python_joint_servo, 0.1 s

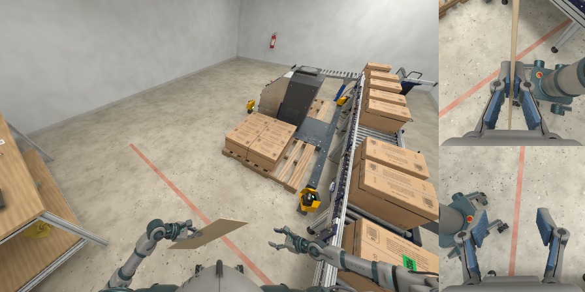R joints 30 88 -85 123 -86 5 -47, 290 -291 937, 39 58 -72, 82 -57 0, 67. L joints -10 36 -13 136 -114 75 137, 286 103 1021, 13 -73 -67, -99 -16 -2, 3. Torso joints 531. Base. Head 0 44. Camera 67 2 1839, 72 0 -70, 0 -100 0
right.servo_j([0.515, 1.531, -1.485, 2.140, -1.493, 0.080, -0.829])
right.gripper.move(0.067)
left.servo_j([-0.177, 0.623, -0.233, 2.376, -1.993, 1.309, 2.392])
left.gripper.move(0.003)
torso.move(0.531)
base.move(0.000, 0.000, 0.000)
head.move(0.001, 0.770)

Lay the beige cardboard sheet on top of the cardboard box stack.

right.servo_j([0.513, 1.532, -1.484, 2.140, -1.471, 0.079, -0.851])
left.servo_j([-0.179, 0.623, -0.233, 2.378, -1.995, 1.308, 2.393])
left.gripper.move(0.000)
base.move(0.060, -0.001, -0.073)
